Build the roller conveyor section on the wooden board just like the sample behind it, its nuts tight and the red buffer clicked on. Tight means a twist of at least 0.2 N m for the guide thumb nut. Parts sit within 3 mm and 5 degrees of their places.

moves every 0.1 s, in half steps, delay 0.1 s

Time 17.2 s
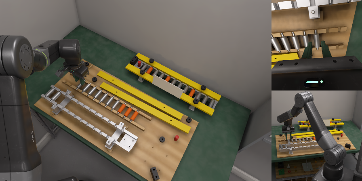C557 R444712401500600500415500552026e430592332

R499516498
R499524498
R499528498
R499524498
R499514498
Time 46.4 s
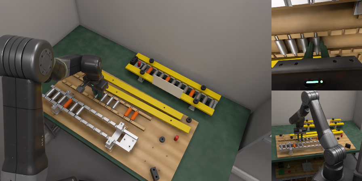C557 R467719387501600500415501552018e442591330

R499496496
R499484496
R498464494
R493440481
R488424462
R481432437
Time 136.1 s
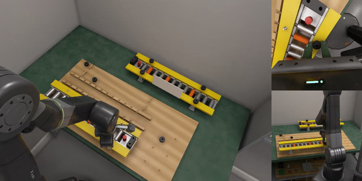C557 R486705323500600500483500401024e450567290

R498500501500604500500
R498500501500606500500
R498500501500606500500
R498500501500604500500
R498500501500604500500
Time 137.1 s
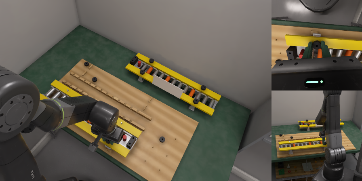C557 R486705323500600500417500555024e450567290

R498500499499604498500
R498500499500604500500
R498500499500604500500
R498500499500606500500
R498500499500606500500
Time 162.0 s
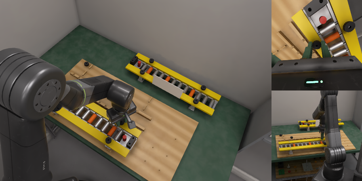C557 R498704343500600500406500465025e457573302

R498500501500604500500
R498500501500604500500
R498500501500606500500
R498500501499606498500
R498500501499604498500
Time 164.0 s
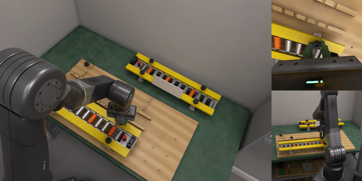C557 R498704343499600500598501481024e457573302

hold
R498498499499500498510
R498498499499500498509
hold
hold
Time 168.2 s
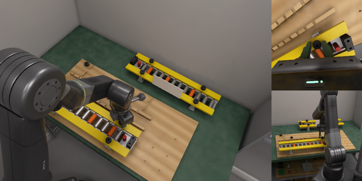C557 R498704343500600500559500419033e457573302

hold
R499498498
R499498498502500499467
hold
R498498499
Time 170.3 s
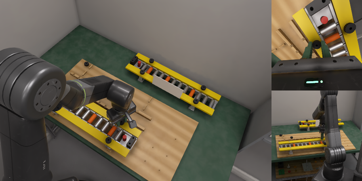C557 R498704343500600500412500452025e457573302

R498498499500604500500
R498498499500604500500
R498498499500604500500
R498498499500604500500
R498498499500604500500
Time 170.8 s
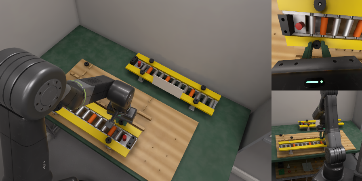C557 R498704343500600500412500547025e457573302

R498498499500604500500
R498498499500606500500
R496498499500606500500
R496498499500604500500
R496498499500604500500
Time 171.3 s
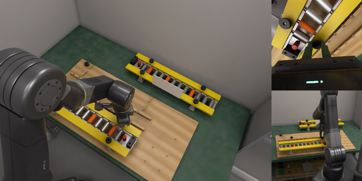C557 R498704343500600500501500600025e457573302

R496498499500604500500
R496498499500604500500
R496498499500604500500
R496498499500604500500
R496498499500604500500
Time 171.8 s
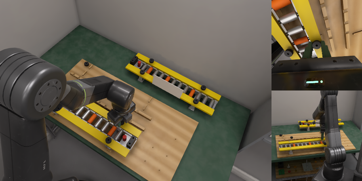C557 R498705343500600500584500555025e457573302

R496496499500602500500
R496496499500590500500
R498496499500572500500
R498496499500540500500
hold
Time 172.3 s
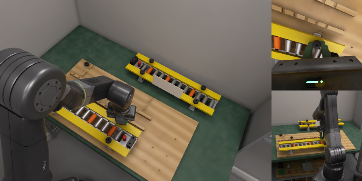C557 R498705343500600500597500477025e457573302

R498496501500502500500
hold
hold
R498496501500498500510
R498496499500498500509
hold
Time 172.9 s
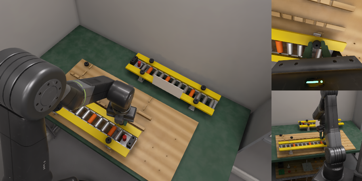C557 R498705343500600500597500475025e457573302

hold
R498500501500494500500
R498500501500472500500
R499498498500444500500
R499498498500418500500
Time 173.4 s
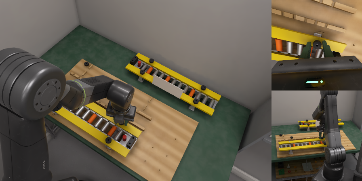C557 R498704343500600500599500490034e457573302

R499498498500404500500
R498500499500398500500
R498498499500396500500
R498498499500396500500
R499498498500396500500
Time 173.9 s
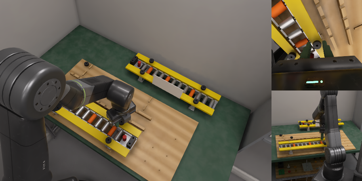C557 R498704343500600500568500573034e457573302

R499500498500396500500
R499500498500396500500
R498498499500394500500
R498498499500394500500
R498498499500396500500
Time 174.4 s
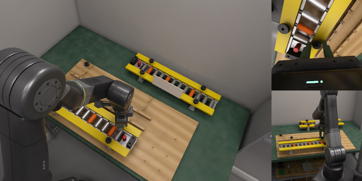C557 R498704343500600500486500599034e457573302

R499498498500396500500
R499498498500396500500
R498498499500396500500
R498500499500396500500
R498500499500396500500
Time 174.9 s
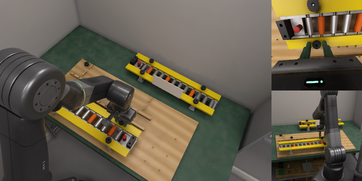C557 R498704343500600500409500542034e457573302

R499498498500396500500
R499498498500396500500
R498498501500396500500
R498498501500396500500
R498498499500396500500
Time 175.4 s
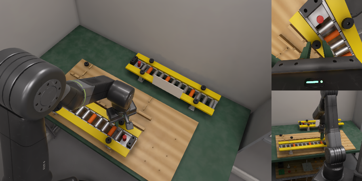C557 R498704343500600500420500440034e457573302

R499500498502396499500
R498500499502396499500
R498498499500396500500
R498498499500394500500
R499498498500398500500
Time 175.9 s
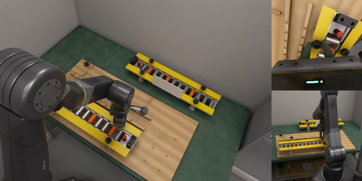C557 R498704343499600500497500400034e457573302

R499498498500412500500
R498498499502430499500
R498500499502460499500
R499498498500486500500
R499498498
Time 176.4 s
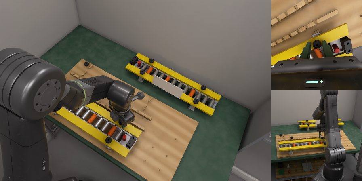C557 R498704343500600500563500423034e457573302

hold
R498500499500500500467
hold
hold
hold
hold
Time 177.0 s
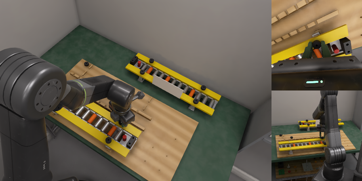C557 R498704343499600500564500423025e457573302

hold
R498498499502506499500
R498498499500530500500
R498498499500556500500
R498498499500580500500
R498498499500598500500
R498498499500604500500
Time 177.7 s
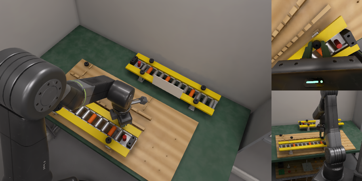C557 R498704343499600500521500402025e457573302

R498498499500604500500
R498498499500604500500
R498498499500604500500
R498498499500604500500
R498498499500606500500
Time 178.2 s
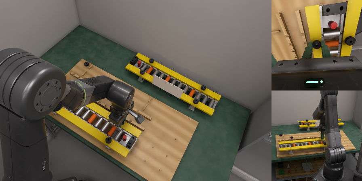C557 R498704343500600501437500422025e457573302

R498498499500606500500
R498498499500604500500
R498498499500604500500
R497498497500604500500
R497498497500604500500
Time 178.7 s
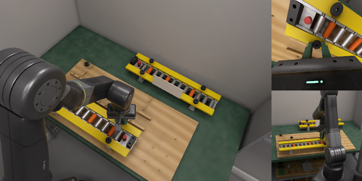C557 R498705343500600501402500520025e457573302

R497498497498606501500
R497498497500606500500
R497498497500604500500
R498498499500604500500
R496498499500604500500
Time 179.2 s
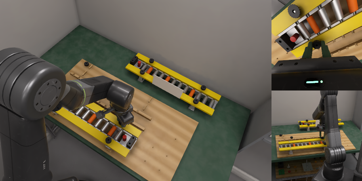C557 R498705343501600500463500593025e457573302

R496498499500604500500
R496498499501604502500
R496498499500606500500
R496498499500606500500
R496498499501604502500
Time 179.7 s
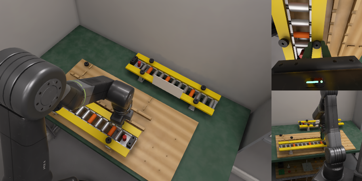C557 R498705343501600500557500582025e457573302

R496498499501604502500
R498498499500604500500
R498498499500602500500
R498498499500590500500
R498498499500572500500
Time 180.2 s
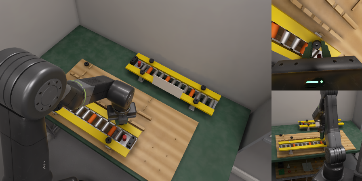C557 R498705343500600499600500500025e457574302

R498498499500540500500
R498498499500514500500
hold
hold
R498498499500500500510
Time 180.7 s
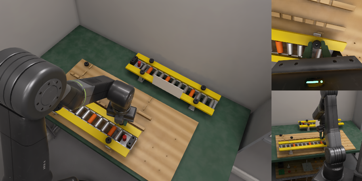C557 R498705343500600499597500474025e457574302

R498498499500500500508
hold
hold
R498500501500494500500
R498500501502470499500
R499498498502444499500
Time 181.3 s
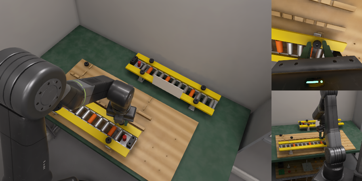C557 R498705344500600500599500484033e457574302

R499498498500420500500
R499498498500404500500
R498500499500396500500
R498498499500396500500
R498498499500396500500
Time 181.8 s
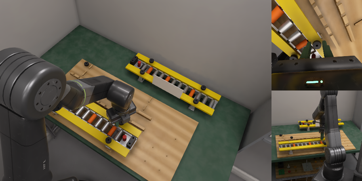C557 R498705343500600500581500558033e457573302

R499498498500396500500
R499500498500396500500
R499500498500396500500
R498498499500396500500
R498498499500396500500
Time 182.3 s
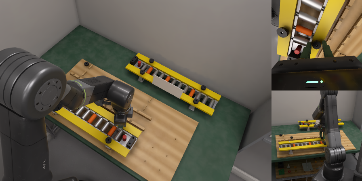C557 R498705343500600500487500599033e457573302

R498498499500394500500
R499498498500394500500
R499498498500396500500
R498498499500396500500
R498500499500396500500
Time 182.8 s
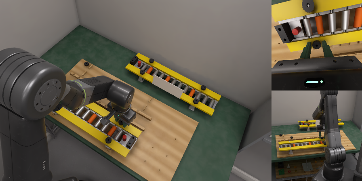C557 R498705343500600500415500552033e457573302

R498500499500396500500
R499498498500396500500
R499498498500396500500
R498498499502396499500
R498498501502396499500
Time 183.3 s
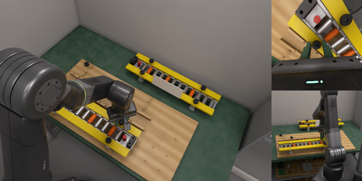C557 R498705343500600500414500449033e457573302

R498498499500396500500
R499500498500396500500
R499500498500396500500
R498498499500396500500
R498498499502396499500
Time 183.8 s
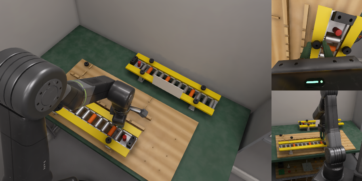C557 R498705343499600500496500400033e458574302

R498498499502398499500
R499498498500410500500
R499498498500428500500
R498500499500460500500
hold
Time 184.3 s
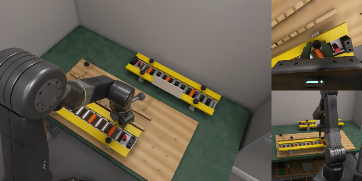C557 R498705343499600500563500422033e457574302

hold
R500498500
R500498500502500499467
hold
hold
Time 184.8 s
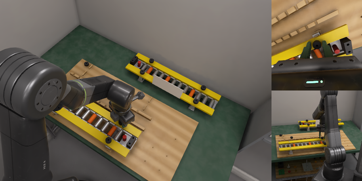C557 R498705343499600500563501422031e457573302

hold
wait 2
R498498499500504500500
R498498499500528500500
R498498499500556500500
R498498499500578500500
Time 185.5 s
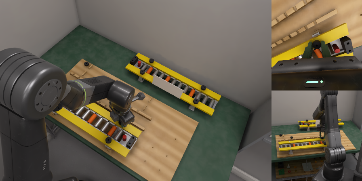C557 R498705343500600500551501414025e457573302

R498498499500594500500
R498498499500600500500
R498498499500600500500
R498498499500600500500
R498498499500602500500
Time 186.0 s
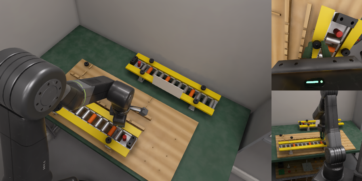C557 R498705343500600501465501406025e457573302

R498498499500602500500
R498498499500602500500
R498498499500602500500
R498498499500600500500
R498498499500600500500
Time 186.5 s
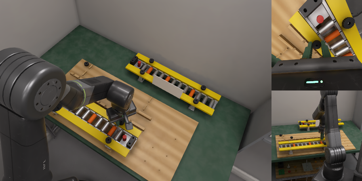C557 R498705343501600500403501475025e457573302

R498498499500602500500
R498498499500602500500
R498498499500602500500
R498498499500602500500
R498498499500600500500
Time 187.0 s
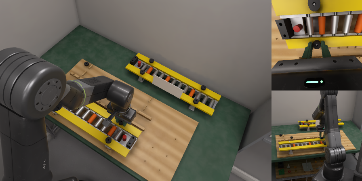C557 R498705343501600500424501565025e457574302

R498498499500602500500
R498498499500600500500
R498498499500586500500
R499498498502568499500
R499498498502548499500
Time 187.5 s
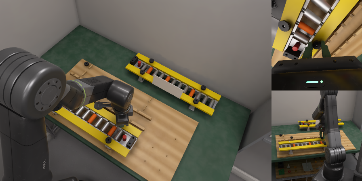C557 R498705343500600499499501600025e457574302

R499498498500532500500
R498498499500518500500
hold
hold
R499498498500502500513
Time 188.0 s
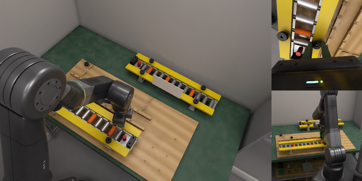C557 R498705343500600500518500598025e457574302

hold
hold
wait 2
R498498499
R498496499
R496482501500496500500
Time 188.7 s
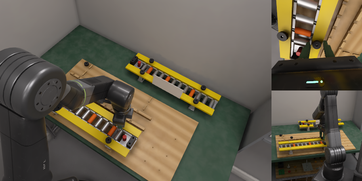C557 R498705343500600500519500598038e457574302

R492466510500490500500
R477462537500472500500
R462468564500452500500
R450488584500440500500
R446506591500436500500
